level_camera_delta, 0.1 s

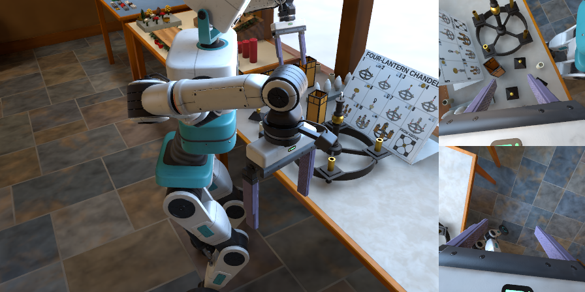R 89 557 562, 0 100 0, -80 0 -61, 128. L 260 673 1472, 11 91 -40, -97 0 -26, 84. Base. Camera 1701, -3 59 81, 100 5 0

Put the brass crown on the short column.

R500500500500500500500 L475512560502495501500 B500500500
